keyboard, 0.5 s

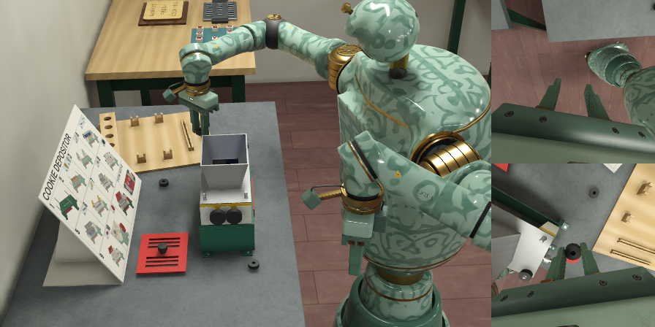R -147 943 1574, 0 100 -1, -71 1 70, 27. L 175 798 882, 1 100 0, 25 0 97, 42. Base. Camera 1125, -1 56 83, 100 2 0

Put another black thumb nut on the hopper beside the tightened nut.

R> d6 r12 s18 q51 x11
